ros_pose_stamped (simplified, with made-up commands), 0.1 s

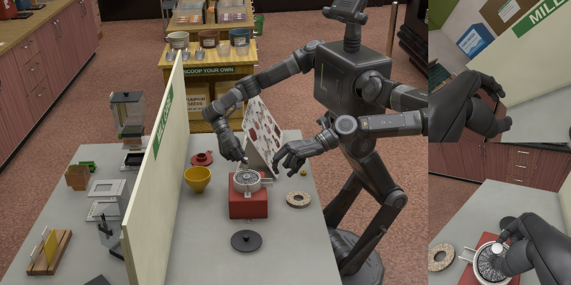R 466 68 211, -50 19 -85, 36 93 0, 9, tips 15 30 124, 15 63 125, 7 45 63, -10 43 56, -22 41 51. L 464 395 360, 50 -4 -87, -86 8 -50, 35, tips 16 -22 124, 23 -72 125, 7 -72 125, -10 -40 66, -22 -39 59. Base. Camera 971 1421 1133, -24 -83 -50, -95 31 -7
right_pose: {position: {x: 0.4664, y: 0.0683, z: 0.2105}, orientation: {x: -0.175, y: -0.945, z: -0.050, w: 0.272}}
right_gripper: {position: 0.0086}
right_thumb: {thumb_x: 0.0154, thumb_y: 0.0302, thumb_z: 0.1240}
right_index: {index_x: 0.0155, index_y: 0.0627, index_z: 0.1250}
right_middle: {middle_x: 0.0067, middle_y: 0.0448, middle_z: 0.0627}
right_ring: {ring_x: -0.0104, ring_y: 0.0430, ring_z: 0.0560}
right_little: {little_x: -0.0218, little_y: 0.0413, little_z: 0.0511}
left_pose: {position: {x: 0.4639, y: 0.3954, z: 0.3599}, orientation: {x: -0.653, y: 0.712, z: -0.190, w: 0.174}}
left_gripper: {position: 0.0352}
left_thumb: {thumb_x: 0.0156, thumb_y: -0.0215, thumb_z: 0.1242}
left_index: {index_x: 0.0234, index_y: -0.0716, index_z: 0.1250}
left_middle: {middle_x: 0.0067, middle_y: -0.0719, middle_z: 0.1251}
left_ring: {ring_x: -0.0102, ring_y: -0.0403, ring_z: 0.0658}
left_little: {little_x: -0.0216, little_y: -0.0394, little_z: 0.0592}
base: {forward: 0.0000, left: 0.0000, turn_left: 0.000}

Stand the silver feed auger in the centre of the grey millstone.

right_pose: {position: {x: 0.4679, y: 0.0765, z: 0.1972}, orientation: {x: -0.173, y: -0.946, z: -0.051, w: 0.269}}
right_gripper: {position: 0.0000}
right_thumb: {thumb_x: 0.0171, thumb_y: 0.0440, thumb_z: 0.1200}
right_index: {index_x: 0.0172, index_y: 0.0492, index_z: 0.1206}
right_middle: {middle_x: 0.0067, middle_y: 0.0449, middle_z: 0.0628}
right_ring: {ring_x: -0.0107, ring_y: 0.0433, ring_z: 0.0559}
right_little: {little_x: -0.0214, little_y: 0.0413, little_z: 0.0512}
left_pose: {position: {x: 0.4637, y: 0.3950, z: 0.3602}, orientation: {x: -0.653, y: 0.712, z: -0.190, w: 0.175}}
left_gripper: {position: 0.0354}
left_thumb: {thumb_x: 0.0155, thumb_y: -0.0218, thumb_z: 0.1242}
left_middle: {middle_x: 0.0067, middle_y: -0.0718, middle_z: 0.1252}
left_ring: {ring_x: -0.0103, ring_y: -0.0403, ring_z: 0.0654}
left_little: {little_x: -0.0209, little_y: -0.0395, little_z: 0.0586}
base: {forward: -0.0002, left: 0.0002, turn_left: 0.000}
